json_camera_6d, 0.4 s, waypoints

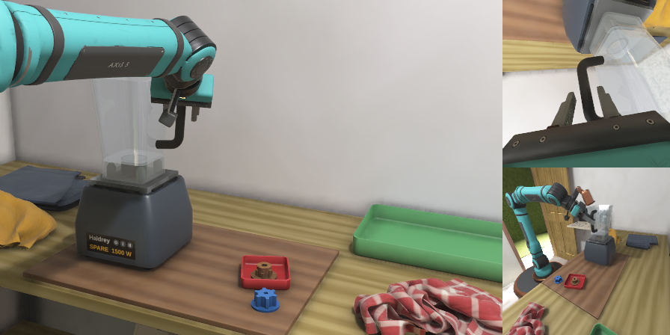R -139 -107 1140, -13 38 91, -99 -8 -11, 40. Camera 539, 3 -96 -28
{"arm": {"position": [-0.139, -0.107, 1.140], "rotation": [-0.031, 0.920, -0.390, -0.991, -0.079, -0.109], "gripper": 0.040}}

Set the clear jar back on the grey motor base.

{"arm": {"position": [-0.138, -0.110, 1.131], "rotation": [-0.025, 0.920, -0.390, -0.992, -0.073, -0.107], "gripper": 0.040}}
